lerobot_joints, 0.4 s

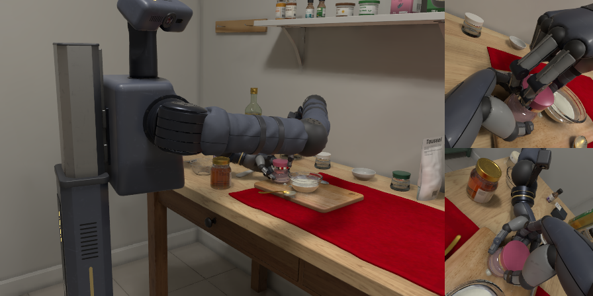R joints 82 4 -75 60 108 -78 -60, 537 101 853, -1 0 -100, -39 92 1, 49, tips 15 12 125, 24 75 125, 5 76 125, -10 43 55, -22 42 51. L joints 56 60 -84 115 -5 -20 149, 539 105 802, 20 -88 -42, -98 -22 0, 52, tips 15 -13 124, 24 -79 125, 6 -82 126, -10 -43 56, -22 -42 51. Torso joints 554. Base. Camera -241 -1083 1230, 42 88 -23, 91 -43 2
{"right_j1.pos": 81.5, "right_j2.pos": 3.9, "right_j3.pos": -75.5, "right_j4.pos": 60.2, "right_j5.pos": 107.7, "right_j6.pos": -78.4, "right_j7.pos": -60.0, "right_grip.pos": 51, "right_thumb_x.pos": 15.2, "right_thumb_y.pos": 11.7, "right_thumb_z.pos": 124.6, "right_index_x.pos": 24.0, "right_index_y.pos": 75.1, "right_index_z.pos": 125.3, "right_middle_x.pos": 5.5, "right_middle_y.pos": 76.3, "right_middle_z.pos": 125.1, "right_ring_x.pos": -10.0, "right_ring_y.pos": 43.1, "right_ring_z.pos": 55.5, "right_little_x.pos": -21.8, "right_little_y.pos": 41.7, "right_little_z.pos": 50.5, "left_j1.pos": 55.7, "left_j2.pos": 60.3, "left_j3.pos": -83.6, "left_j4.pos": 115.3, "left_j5.pos": -4.8, "left_j6.pos": -19.6, "left_j7.pos": 149.3, "left_grip.pos": 54, "left_thumb_x.pos": 15.2, "left_thumb_y.pos": -13.4, "left_thumb_z.pos": 124.4, "left_index_x.pos": 23.5, "left_index_y.pos": -78.9, "left_index_z.pos": 125.5, "left_middle_x.pos": 6.3, "left_middle_y.pos": -82.2, "left_middle_z.pos": 125.5, "left_ring_x.pos": -10.1, "left_ring_y.pos": -42.7, "left_ring_z.pos": 56.2, "left_little_x.pos": -21.5, "left_little_y.pos": -41.7, "left_little_z.pos": 51.3, "t1.pos": 553.9, "forward.pos": 0.0, "left.pos": 0.0, "turn_left.pos": 0.0}

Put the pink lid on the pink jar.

{"right_j1.pos": 81.1, "right_j2.pos": 3.9, "right_j3.pos": -77.2, "right_j4.pos": 59.9, "right_j5.pos": 108.5, "right_j6.pos": -76.9, "right_j7.pos": -60.9, "right_grip.pos": 36, "right_thumb_x.pos": 18.2, "right_thumb_y.pos": 52.9, "right_thumb_z.pos": 113.3, "right_index_x.pos": 21.8, "right_index_y.pos": 54.7, "right_index_z.pos": 120.2, "right_middle_x.pos": 5.2, "right_middle_y.pos": 54.9, "right_middle_z.pos": 118.1, "right_ring_x.pos": -10.1, "right_ring_y.pos": 43.4, "right_ring_z.pos": 55.3, "right_little_x.pos": -21.3, "right_little_y.pos": 41.3, "right_little_z.pos": 50.8, "left_j1.pos": 55.8, "left_j2.pos": 60.3, "left_j3.pos": -83.7, "left_j4.pos": 115.3, "left_j5.pos": -4.6, "left_j6.pos": -19.6, "left_j7.pos": 149.3, "left_grip.pos": 39, "left_thumb_x.pos": 18.2, "left_thumb_y.pos": -54.0, "left_thumb_z.pos": 112.2, "left_index_x.pos": 21.5, "left_index_y.pos": -57.1, "left_index_z.pos": 121.2, "left_middle_x.pos": 5.7, "left_middle_y.pos": -61.4, "left_middle_z.pos": 120.5, "left_ring_x.pos": -10.2, "left_ring_y.pos": -42.9, "left_ring_z.pos": 55.8, "left_little_x.pos": -21.5, "left_little_y.pos": -41.5, "left_little_z.pos": 51.0, "t1.pos": 553.0, "forward.pos": 0.0, "left.pos": 0.0, "turn_left.pos": 0.0}
